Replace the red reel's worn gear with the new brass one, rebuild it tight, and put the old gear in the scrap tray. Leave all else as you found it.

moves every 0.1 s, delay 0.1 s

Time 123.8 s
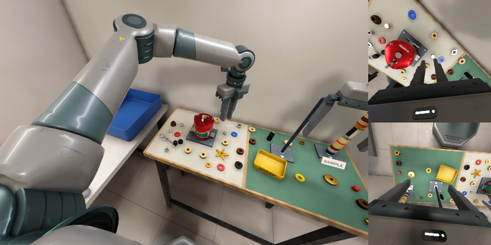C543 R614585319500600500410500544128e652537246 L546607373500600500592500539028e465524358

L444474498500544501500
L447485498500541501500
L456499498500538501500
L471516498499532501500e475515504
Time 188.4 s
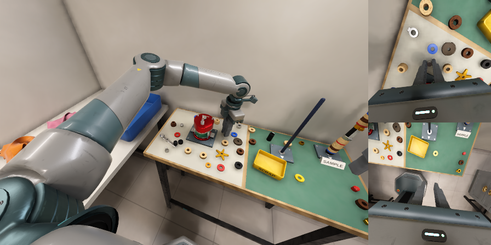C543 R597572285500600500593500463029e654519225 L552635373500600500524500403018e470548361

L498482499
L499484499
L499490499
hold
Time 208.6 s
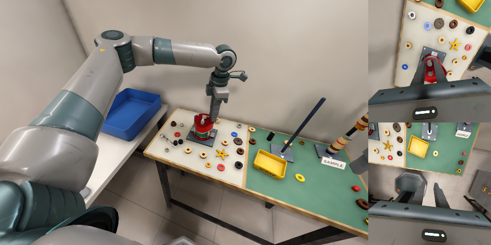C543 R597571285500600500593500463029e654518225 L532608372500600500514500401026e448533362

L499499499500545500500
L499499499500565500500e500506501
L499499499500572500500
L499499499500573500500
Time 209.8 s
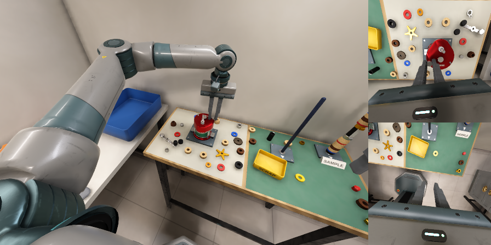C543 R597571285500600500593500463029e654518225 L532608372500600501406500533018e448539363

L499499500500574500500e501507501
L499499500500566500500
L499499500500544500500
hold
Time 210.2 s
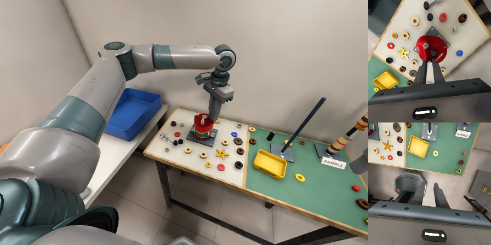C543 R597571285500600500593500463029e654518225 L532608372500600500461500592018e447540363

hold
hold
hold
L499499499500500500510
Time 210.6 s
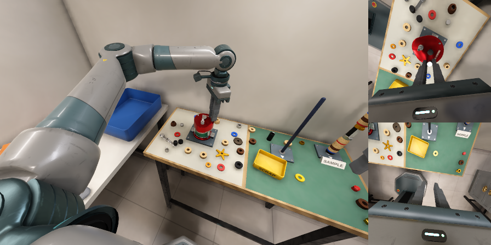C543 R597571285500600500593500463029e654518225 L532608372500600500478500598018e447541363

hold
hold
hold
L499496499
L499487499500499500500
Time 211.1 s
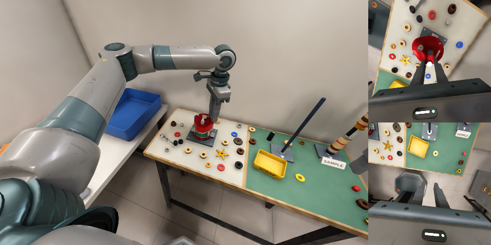C543 R597571285500600500593500463029e654518225 L532608372500600500478500598028e447541363

L496480501500492500500
L488477505500477500500
L475481510500461500500e481489498
L461489517500447500500e467491497
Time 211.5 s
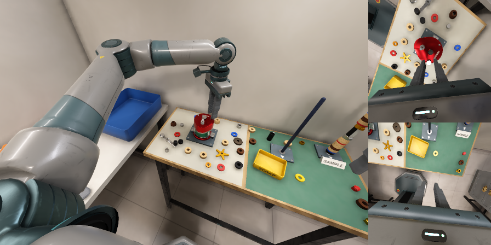C543 R597571285500600500593500463029e654518225 L530602373500600500465500594028e446538363

L449494522500439500500e457495496
L443499525500434500500e452497494
L442502525500432500500
L447508523500431500500
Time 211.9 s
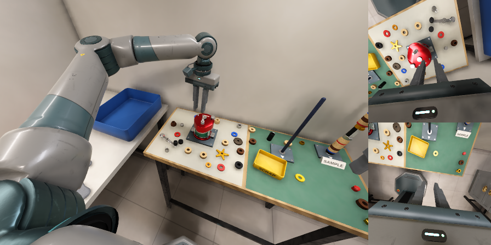C543 R597571285500600500593500463029e654518225 L514600380500600500413500549028e433536361

L454516520500431500500e466508494
L463526516500431500500e473510495
L473535512500431500500e481514497
L482545507500431500500e491517500
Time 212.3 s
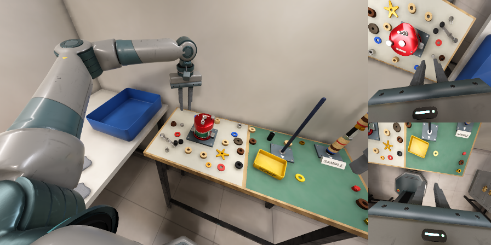C543 R597571285500600500593500463029e655518225 L500606387501600500404501471028e420538359

L490549504500436500500
L495544501500448500500
L498533500500463500500
L500518499500479500500
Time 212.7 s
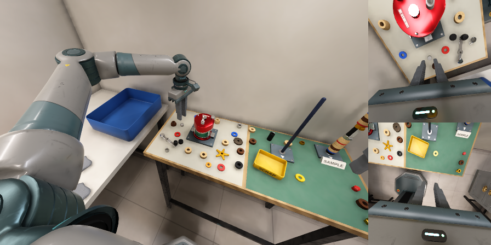C543 R597571285500600500593500463029e655518225 L496622388500600500445500416028e416544359

hold
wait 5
L500498498
hold
hold
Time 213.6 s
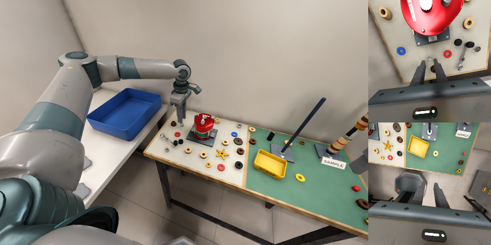C543 R597571285500600500593500463029e655518225 L496625388500600500456500410028e417546359

hold
L500506499
L500513500
L500521499
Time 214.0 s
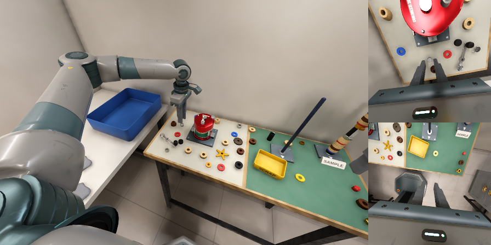C543 R597571285500600500593500463029e655518225 L496626388500600500456500410028e417546359

L500523500
L500520499
L499515499
L499508499
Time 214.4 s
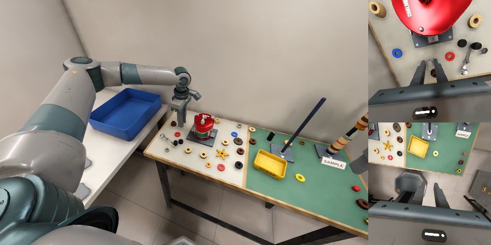C543 R597571285500600500593500463029e655518225 L496633388500600500456500410028e417550359

hold
hold
hold
L500499500500500500472
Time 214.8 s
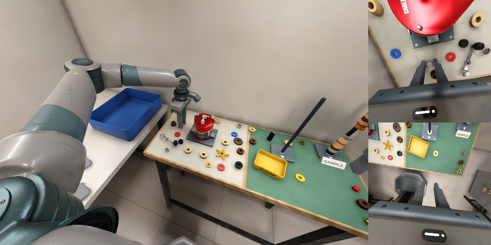C543 R597571285500600500593500463029e655518225 L496635388500600500456500410028e417551360

hold
hold
hold
L500496499
L500490499
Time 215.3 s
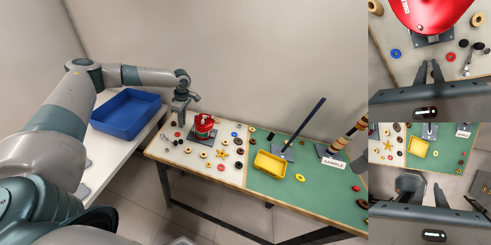C543 R597571285500600500593500463029e655518225 L496635388500600500456500410018e418551360

L500484499e502489500
L499481499e502488500
L499484498e502490500
Le501496500
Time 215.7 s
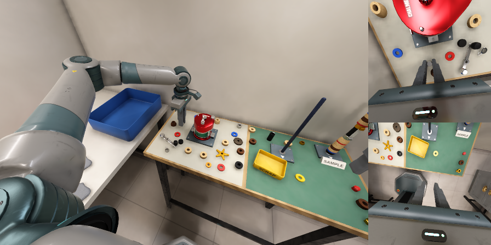C543 R597571285500600500593500463029e655518225 L496631388500600500456500410018e417548359

hold
hold
hold
L500490500500481500500
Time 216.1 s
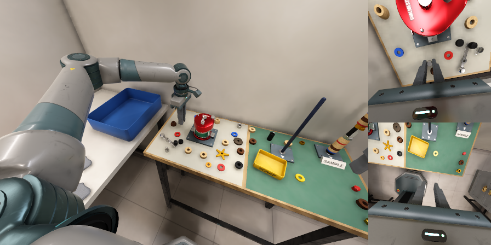C543 R597571285500600500593500463029e655518225 L496629388500600500456500410018e417547359

L500480500500462500500
L501471499500442500500
L502468497500433500500e503482499
L504469496500430501500
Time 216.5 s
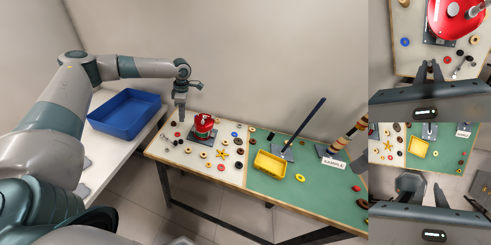C543 R597571285500600500593500463029e655518225 L496623388500600500499500400018e417545359

L507469496500429500500
L510472494500429500500
L512474493500429500500e513483501
L515476491500430500500e515482501
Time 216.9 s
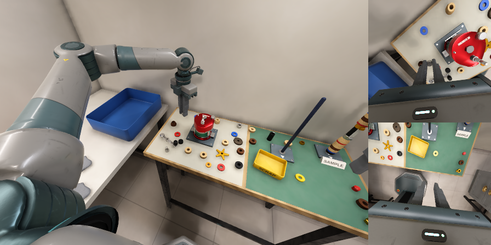C543 R597571285500600500593500463029e654518225 L499613387500600500573500431018e418539359

L518478490500432500500e517481501
L520480488500432499500e519482501
L522482488500433499500e521478500
L524482487500432499500e523477499
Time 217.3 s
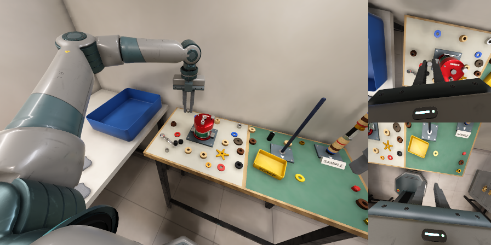C543 R597571285500600500593500463029e655518225 L505606384500600500600500504018e423533359

L525483487500431499500e525477499
L524486486499430500500e525475497
L520492489500429499500e523478497
L515501492500436499500e519485498
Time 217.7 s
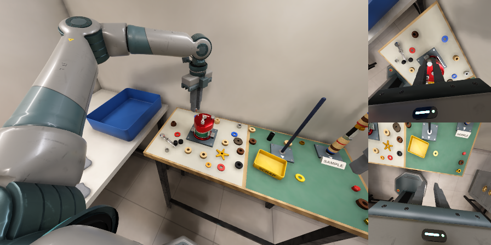C543 R597571285500600500593500463029e654518225 L513601380500600500567500574018e430525358

L508510495500454499500
L503513497500473500500
L500510498
L499504499500496500500
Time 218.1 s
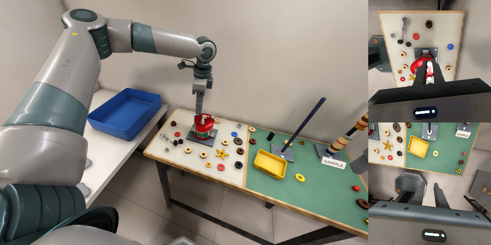C543 R597571285500600500593500463029e654518225 L516604378500600500522500598018e435521358

hold
hold
hold
L499502499
L499504500
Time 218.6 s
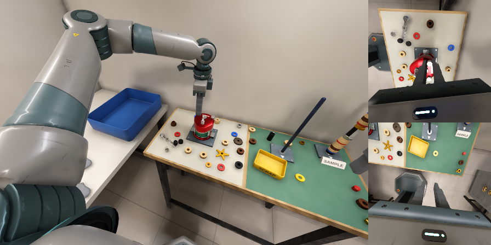C543 R597571285500600500593500463029e654518225 L516604378500600500520500598018e435521358

L499505499
L499505500
L499504499
L499504499
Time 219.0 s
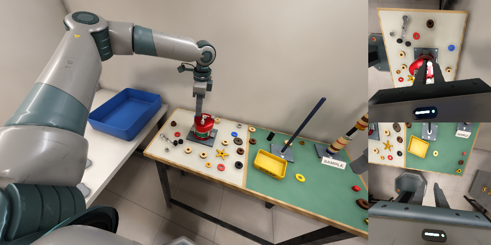C543 R597571285500600500593500463029e654518225 L516606378500600500520500598018e435522358

hold
hold
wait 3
L499501499
hold
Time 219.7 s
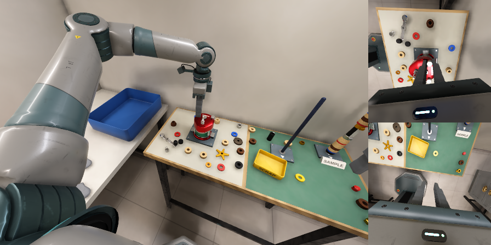C543 R597571286500600500593500463029e654518225 L516607378500600500520500598018e435523359

hold
L499501499500523500500
L499501499500546500500e500509503
L499501499500565500500
L499501499500571500500
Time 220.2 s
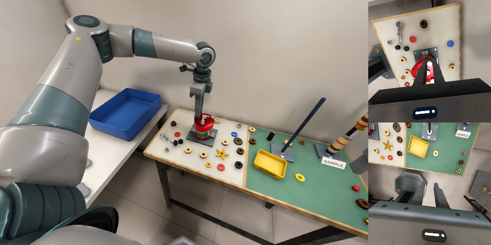C543 R597571286500600500593500463029e654518225 L516607378500600500548500588018e434524359

L499501499500573500500e500512503
L499501499500573500500
L499501499500573500500
L499502500500573500500e500512503
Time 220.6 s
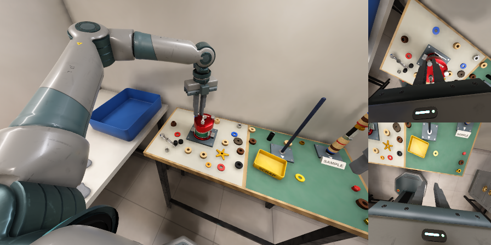C543 R597571286500600500593500463029e654518225 L516607378500600500597500524018e434527360

L499501500500573500500
L498501500501573500500e500508502
L498501500501573500500
L499501500501573500500
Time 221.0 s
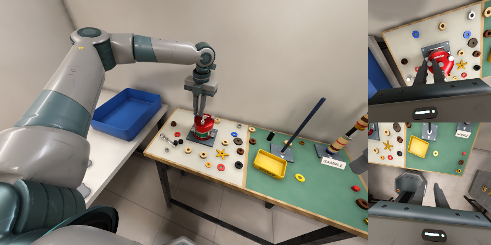C543 R597571286500600500593500463029e654518225 L516607378500600500583500444018e433531361

L499501500500573500500e501510502
L499501500500573500500
L499501500500573500500
L499501500501573500500e501508502
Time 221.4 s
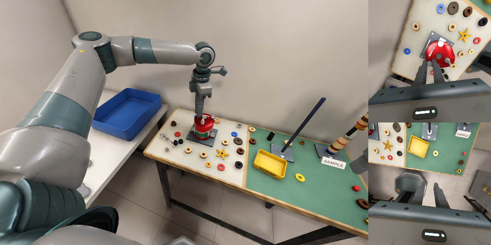C543 R597571286500600500593500463029e654518225 L516607378500600500514500401018e433533361

L499501500501573500500
L499501500501573500500
L499501500501573500500e500507501
L499501500500573500500
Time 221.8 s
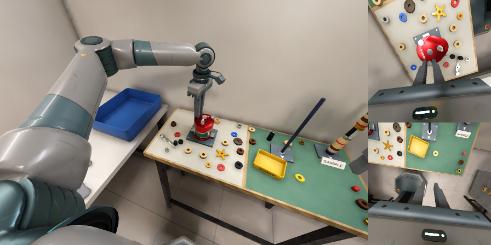C543 R597571286500600500593500463029e654518225 L516608378500600500435500424018e433536362

L499501499500573500500
L499501499500573500500e501507501
L499501499500573500500
L499501499500573500500
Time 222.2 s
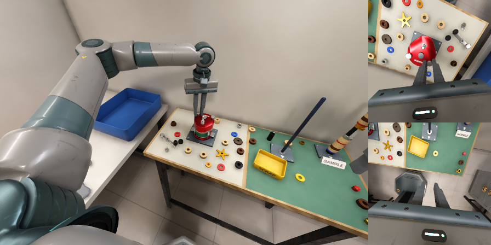C543 R597571286500600500593500463029e654518225 L516607378500600500400500497018e433538362

L499501499500573500500e501506501
L499501499500573500500
L499501499500573500500
L499500499500557500500
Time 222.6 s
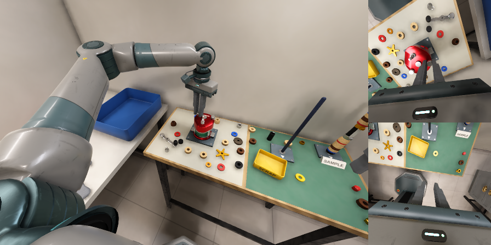C543 R597571286500600500593500463029e654518225 L516607378500600500431500572018e433539362

L499498499500534500500
L499497499
hold
hold
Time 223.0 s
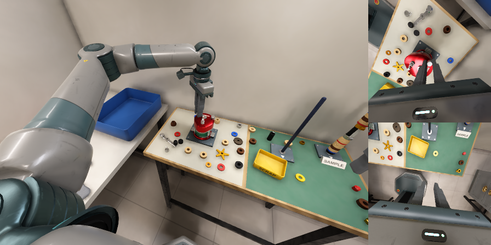C543 R597571285500600500593500463029e654518225 L516607378500600500464500593018e433541362

L499498499500477500510e503495500
L498499499500453500508
L499500499500434500500
L499501499500428500500e503496500
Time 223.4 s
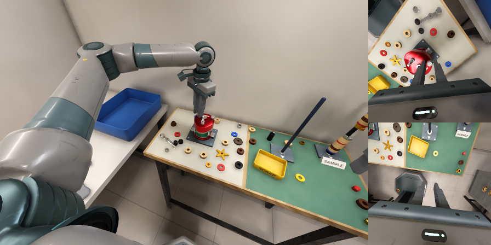C543 R597571285500600500593500463029e654518225 L516607378500600500438500578026e433540362

L500501500500427500500
L499499500500427500500
L499499499501427500500e501493499
L499499499501427500500
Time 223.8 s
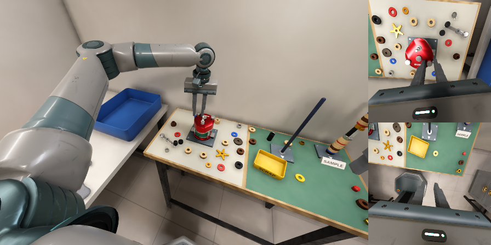C543 R597571285500600500593500463029e654518225 L516608378500600500400500506026e432539362

L500499499500427500500
L500499499500427500500e502494499
L500499500500427500500
L499499499500427500500
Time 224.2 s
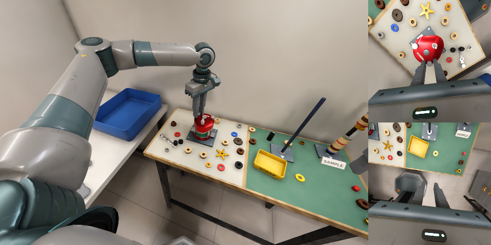C543 R597571285500600500593500463029e654518225 L516607378500600500429500429026e433537361

L499499499500427500500e502493499
L499499499500427500500
L499499499500427500500
L500499499500427500500e503493499
